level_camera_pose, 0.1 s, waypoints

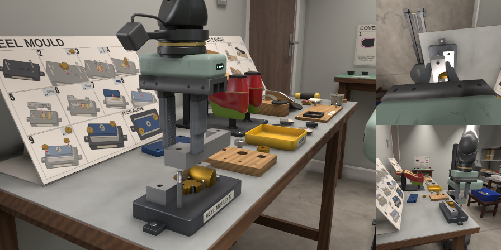R -8 142 468, 0 100 0, -84 0 55, 36. Camera 1060, 0 24 97, 100 1 0
R498535367500600500416500555036

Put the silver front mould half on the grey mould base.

R498537367500600500416500555025
